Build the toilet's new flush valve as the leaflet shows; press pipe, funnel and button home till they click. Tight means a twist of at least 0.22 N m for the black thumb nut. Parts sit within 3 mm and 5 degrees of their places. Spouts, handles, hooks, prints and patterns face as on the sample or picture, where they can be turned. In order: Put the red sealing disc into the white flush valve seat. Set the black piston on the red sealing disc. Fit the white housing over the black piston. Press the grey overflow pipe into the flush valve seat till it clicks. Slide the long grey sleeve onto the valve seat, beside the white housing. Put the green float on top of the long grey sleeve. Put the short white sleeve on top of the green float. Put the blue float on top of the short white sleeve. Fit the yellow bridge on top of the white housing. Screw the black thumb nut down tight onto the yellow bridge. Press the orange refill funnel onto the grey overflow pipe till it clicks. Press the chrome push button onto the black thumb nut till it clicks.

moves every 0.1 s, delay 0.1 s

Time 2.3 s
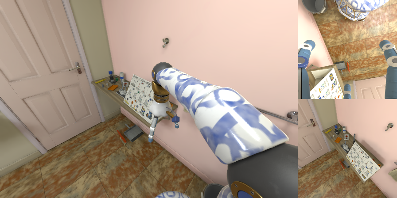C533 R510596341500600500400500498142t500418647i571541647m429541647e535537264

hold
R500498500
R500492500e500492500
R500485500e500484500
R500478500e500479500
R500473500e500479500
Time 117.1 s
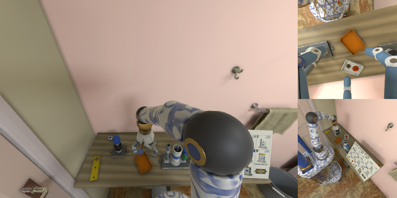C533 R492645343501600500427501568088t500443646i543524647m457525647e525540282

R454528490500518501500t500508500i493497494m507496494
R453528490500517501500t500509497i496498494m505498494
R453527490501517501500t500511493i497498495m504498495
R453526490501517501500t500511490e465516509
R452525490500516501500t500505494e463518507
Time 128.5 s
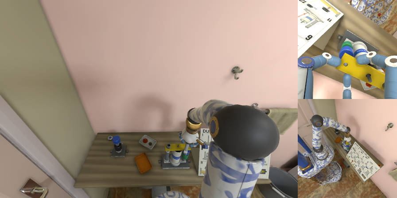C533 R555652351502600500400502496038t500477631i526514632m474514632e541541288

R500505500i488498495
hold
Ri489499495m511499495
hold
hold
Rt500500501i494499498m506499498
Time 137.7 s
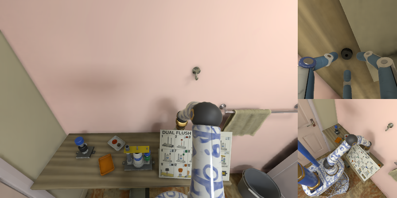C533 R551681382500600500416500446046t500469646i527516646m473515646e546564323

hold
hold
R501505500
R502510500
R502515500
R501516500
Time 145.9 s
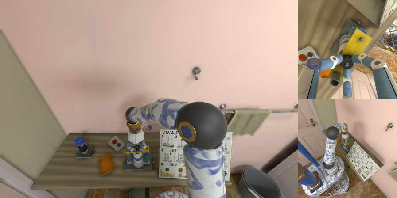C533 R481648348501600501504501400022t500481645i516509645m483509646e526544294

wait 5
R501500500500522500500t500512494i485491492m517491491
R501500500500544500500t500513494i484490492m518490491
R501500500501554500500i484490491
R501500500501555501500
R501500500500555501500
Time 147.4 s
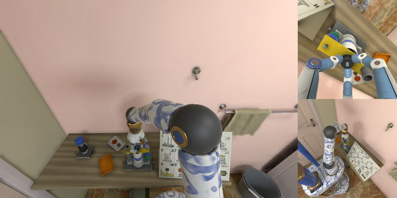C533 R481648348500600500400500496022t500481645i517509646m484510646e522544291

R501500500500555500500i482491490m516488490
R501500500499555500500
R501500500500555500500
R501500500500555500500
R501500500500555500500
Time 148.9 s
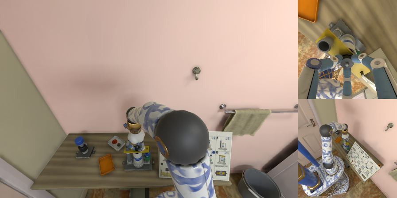C533 R481648348500600500598500521022t500480646i516508646m484509646e514544286

R501500500500554500500
R500500500500555500500
R500500500500552500500t500511496i487495494m512492494
R501500500500540499500t500504498i496498498m505497498e491502495
R501500500500526499500t500499500i501500500m500501500
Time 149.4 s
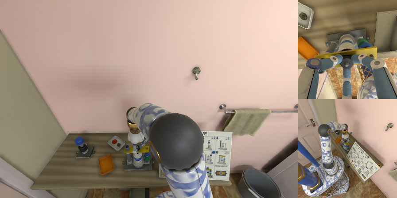C533 R481648348499600500574500433022t500480646i516509646m483508646e511544285

R500500500500513500500t500499500m500501500
Rt500498500i501501500m499501500
Rt500498500i502501500m499500500
Rt500498500i502502500m498501499
R500500501500496500500t500499500
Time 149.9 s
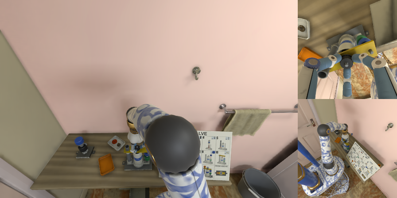C533 R481648348500600500562500421028t500477646i518510646m481510647e509544284

R500499500500477500500t500501500
R500498500500456499500t500499500i502501500m498501500
R500498500500445500500i502501500
R500498500500443500500i502502501m499501501
R500498500500442500500m499501501
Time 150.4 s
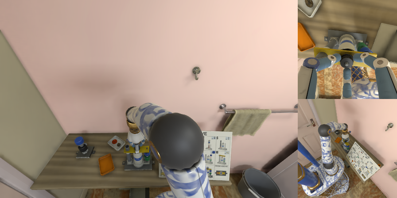C533 R481648348500600500596500473032t500475646i521511646m479511646e511544285

R500498500500442500500
R500499500500443500500
R500499500500443500500t500499501
R500500500499443500500
R500500500499442500500
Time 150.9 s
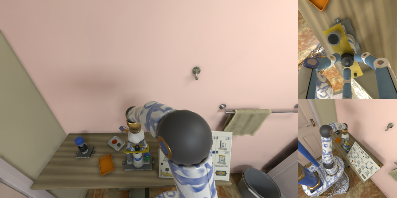C533 R481647348500600501572500569035t500475647i522513647m478512647e515543286

R500500500499443500500
R500500500500443500500
R500500500500443500500
R500500500500442500500
R500499500500442500500
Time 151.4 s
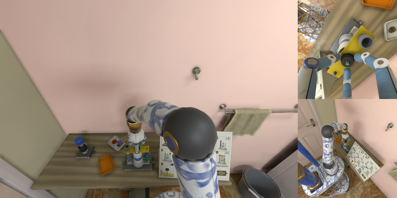C533 R481647348500600500477500597035t500474647i522513647m478512647e518543288

R500500500499443500500
R500500500499443500500
R500500500500442500500
R500500499500443500500
R500500499500443500500
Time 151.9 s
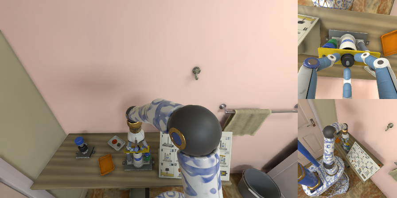C533 R481647348500600500404500529035t500474647i522513647m478512647e521543290

R500500500500443500500
R500500500500442500500e502500502
R500499500500443500500
R500499500500443500500
R500500500500443500500
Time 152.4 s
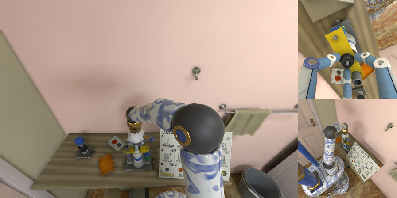C533 R481647348500600500426500433035t500474647i522513647m478512647e523543292

R500500500500442500500
R500500500500443500500
R500500500500444500500
R500501500500452500500
R500502500500462500500t500504500i497498500m503499500
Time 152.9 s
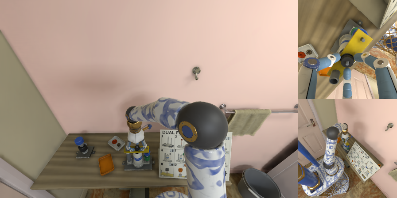C533 R481647348500600500518500402035t500474647i522513647m478512647e526544294

R500502500500474500500t500506500i495497500m505498500
R500502500500484500500t500506500
R501501500500493500500t500506500i495497500m505497500
Rt500501500i499499500m505497500
Rt500505498i495497498m505497498
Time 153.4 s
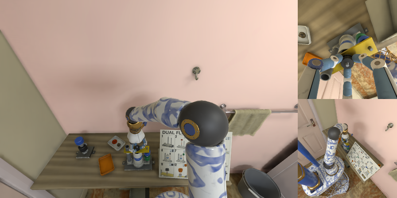C533 R481648348500600500550500414025t500480648i517510647m482510647e528545296

R500500500500500500500t500511495i488493494m512494494
R500500500500503500500t500515493i483490490m517491490
R500500500500522500500t500512494i487492492m513492492
R500500500500543500500i487492493
R500500500500553500500t500512494i486492492m514491492
R500499500500555500500t500514494i484491491m516490491
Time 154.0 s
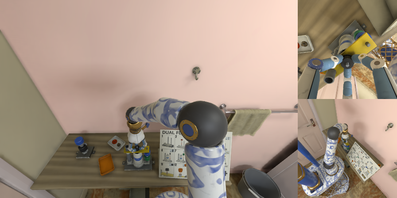C533 R481648348500600500522500402022t500481647i516509646m484510646e527544295

R500499500500555500500t500515493i482490490m517489490
R500500500500556500500m518489490
R500499500500555500500
R500499500500555500500
R500500500500555500500
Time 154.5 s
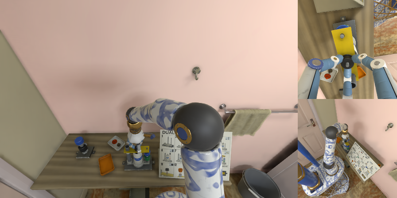C533 R481648348500600500430500429022t500481646i516509646m484510646e524544293

R500499500500555500500
R500499500500555500500
R500500500500556499500
R501500500500556500500
R501500500500555500500
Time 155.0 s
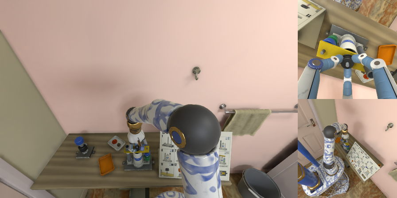C533 R481648348500600500402500521021t500481646i516509646m484510646e521544291

R501499500500555500500
R500500500500555500500
R500500500500555500500
R501499500500555500500
R501499500500556500500
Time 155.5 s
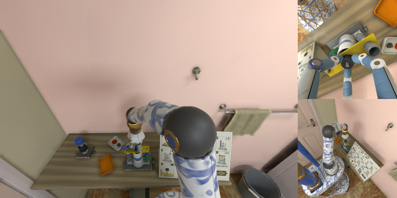C533 R481649348500600500464500593021t500482646i516509646m484510646e518544289

R501500500500556500500m517488490
R501500500500555500500
R501499500500555500500e491500494
R501499500500555500500
R501500500501555499500
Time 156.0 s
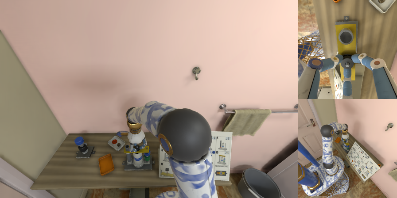C533 R481649348499600500559501580021t500481646i516509646m484509646e515544287

R501499500501556499500
R501499500500556500500
R501500500500555500500
R501499500500555500500
R501499500501555500500
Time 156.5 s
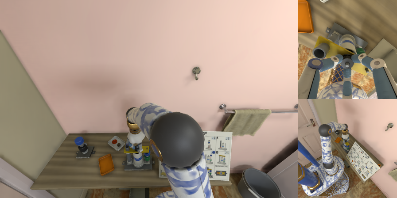C533 R481649348500600500600500493021t500481647i516509646m484509646e511544285

R501500500501553500500t500512495i486493493m513492493
R500499500500541500500t500504498i495497498m505497498
R500499500500526500500t500499500i501500500m500501500
R501500500500513500500t500499500i501500500m499501500
Rt500498500i502501500
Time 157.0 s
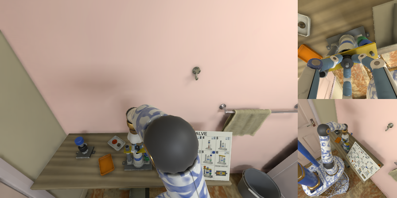C533 R481649348500600500565500424024t500480647i517509647m482510647e508545283

Rt500498500i502501500m499501500
Rt500496500i504503500m496502500
hold
Ri503502500
R499499500500496500500
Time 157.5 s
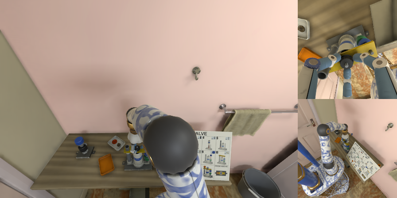C533 R481649348500600500562500422033t500475647i521512647m479512647e508545283

R499498500500477500500
R500498500500456500500
R501498500500445500500
R500498500500443500500
R500498500500443500500
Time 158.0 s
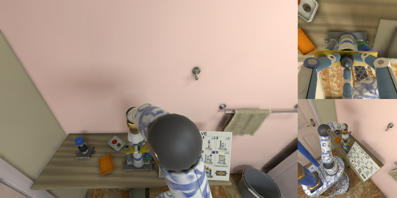C533 R481648348500600500593500463035t500474647i522513647m478512647e511544284

R500499500500443500500
R500499500500442500500
R500499500500443500500
R500500500500443499500
R500500500499443499500
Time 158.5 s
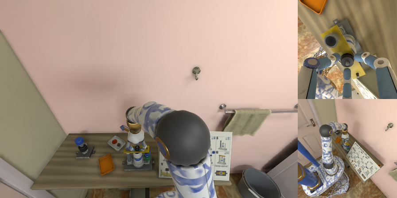C533 R481648348500600501579500561035t500474647i522513647m478512647e515543286

R500500500499442500500
R501500501499443500500
R501500500500443500500
R500500500500443500500
R500500500500443500500
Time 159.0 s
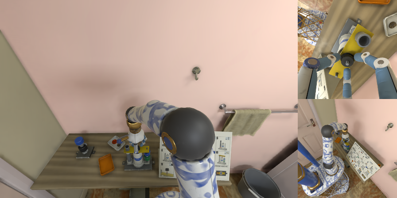C533 R481648348500600500487500599035t500474647i522513647m478512647e517543288

R500500500499443500500
R500500500499442500500
R500500500500443500500
R500500500500443500500
R500500500500443500500e502500501
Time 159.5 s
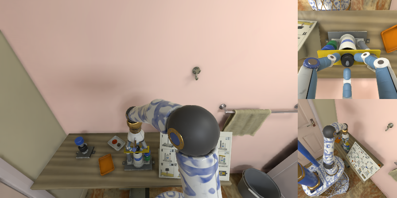C533 R481648348500600500408500539035t500474647i522512646m478512647e520544290

R500500500500443500500
R499499499500442500500
R500499500500443500500
R500500500500443500500
R500500500500443500500
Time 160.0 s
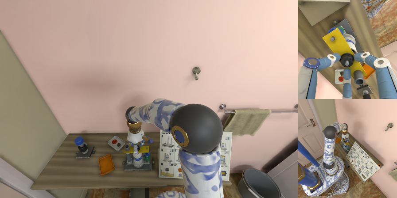C533 R481648348500600500419500441035t500474647i522512647m478512647e523544292

R500500500500443500500
R500501499500442500500m500503500
R500501499500444500500
R500501500500452500500
R500501500500462500500t500504499i498499500m503499500
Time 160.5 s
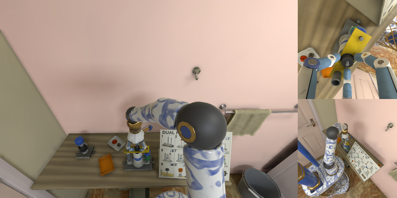C533 R481648348500600500509500400035t500474647i522512647m478513647e526544294

R500502500500474500500t500506499i496498500m504498500
R500502500500484500500t500506500i496498500
R500501500500493500500t500505500i496498500m504497500
R500500500500498500500t500499500i496498500m504497500
Ri500499500m504497500
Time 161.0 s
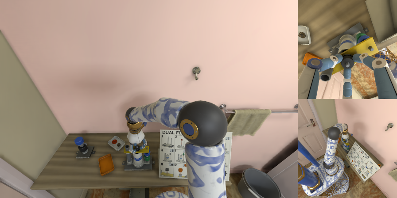C533 R481649348500600500550500414026t500480647i519511647m482511647e527545296

Rt500507498i493496497m506497497
R500500500500504500500t500514495i486492493m513493493
R500500500500522500500i486492492m513493492
R501500500500542500500
R501500500500553500500i485492493m513492493
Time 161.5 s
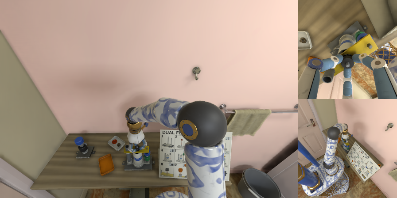C533 R481649348500600500532500405023t500481647i518510646m484510646e527545295

R501499500500555500500t500513494i484492492m515490492
R501499500500555500500t500515493i482491490m516489490
R500500500500556500500i481491490m517488490
R500499500500556500500
R500499499500555500500t500515493
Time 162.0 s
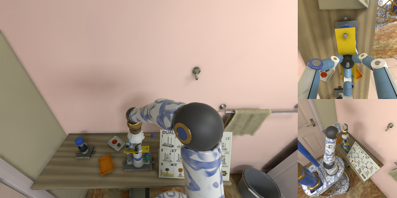C533 R481649348500600500437500422022t500482646i517510646m484510646e524544293

R500499499500555500500
R500499500500555500500
R500499500500555500500
R500499500500555500500
R500499500500555500500
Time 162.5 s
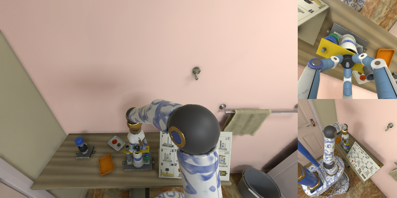C533 R481649348500600500401500510022t500481646i517510646m484510646e521544291

R500499500500556500500
R500499500500556500500
R500499500500555500500
R500500500500555500500
R500500500501555500500e492500494
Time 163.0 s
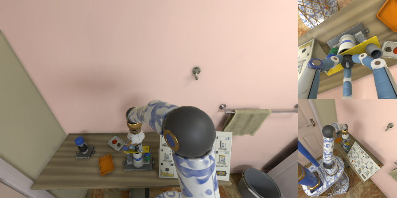C533 R481649348500600500455500589022t500481646i517510646m484510646e518544290

R500499500501555500500
R500499500500555500500
R500499501500555500500t500516492i481492490m517489490
R500499501501556500500
R501499500501556500500
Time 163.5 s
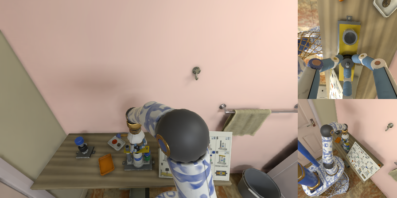C533 R481649348500600500551500586022t500481646i517510646m484510646e515544288

R501499501500555500500
R501499501500555500500
R501499500501555500500
R501499500501556500500
R501499500500555500500
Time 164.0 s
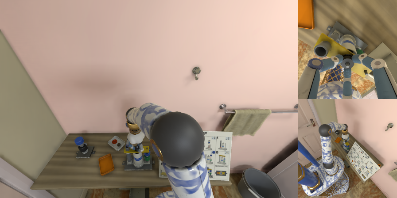C533 R481649348500600500600500504022t500482646i516510646m484510646e512544286

R501499500500555500500
R501499500500553500500t500512494i485494493m513492493
R501499500500541500500t500504498i495498498m505497498
R501499500500527499500t500499500i501500500m499500500
R501499500500513499500t500499500i501501500m499501500
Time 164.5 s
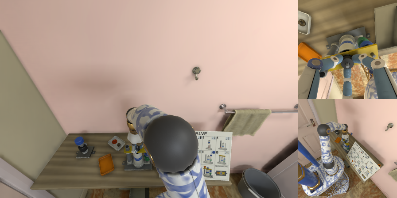C533 R481649348500600500568500426024t500481647i517510646m483510647e509545284

Rt500499500i501501500m499501500
Rt500498500i502502500m499501500
Rt500496500i504502500m497502500
Rt500496500
hold
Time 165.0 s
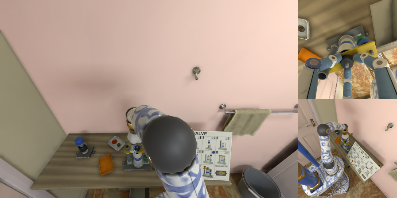C533 R481649348500600500562500422031t500476647i520512646m480512647e508545284

R500500500500496500500
R500499500500478500500i501500500
R500498500500457501500
R500498500500446501500
R500498500500444500500
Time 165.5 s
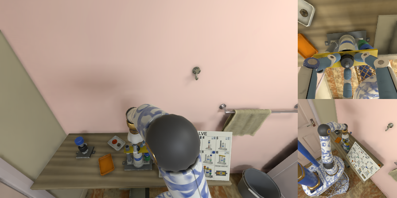C533 R481649348500600500588500453035t500475647i522513646m478513647e509544284

R500498500500444500500
R500499500500444500500
R501499500500444500500
R500500500500444500500
R500500500500444500500
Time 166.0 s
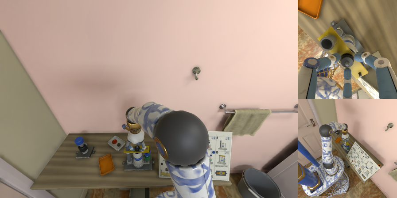C533 R481648348500600500586500550035t500475647i522513646m478513647e514544286

R500500500500444500500e502500502
R500499500500444500500
R500500499500444499500
R501500500500444499500
R500500500499444500500
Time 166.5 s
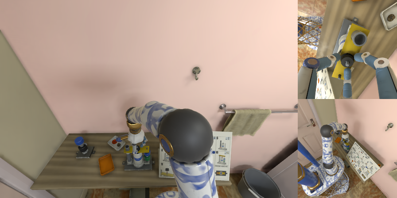C533 R481648348500600501503499600035t500475647i522513646m478513647e516543287

R500500500499444500500
R500500500500444500500
R499500499500444500500
R499500499500444500500i503500501
R500500500500444499500
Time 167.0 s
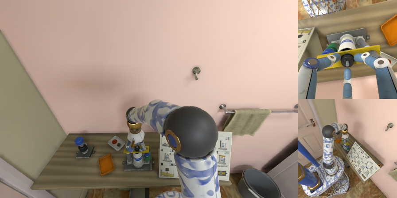C533 R481648348499600500417499555035t500475647i522513646m478513647e519543289

R501501500500445499500
R500501500500453500500
R500501500500462500500t500503500i497499500m503498500
R500501500500474500500t500506500i495497500m505497500
R500502500500484500500m505497500
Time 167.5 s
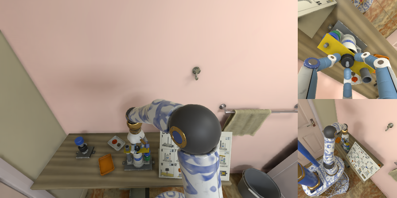C533 R481649348500600500403500475032t500476647i521512647m479512647e521544291

R500501500500492500500t500506500i495497500m505497500
Rt500501500i495497500m501499500
R500500500t500504498i495497498m506497497
Rt500510495i488493493m513493493
R500500500500502500500t500512494i487492492m515492492
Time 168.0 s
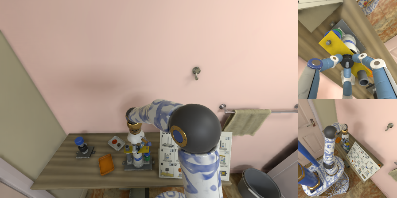C533 R481649348500600500406500465024t500480647i517510647m483510647e522544292

R500500500500508500500
R500500500500516500500m513492493
R500500500500524500500
R500500500500532500500
R500500500500541500500
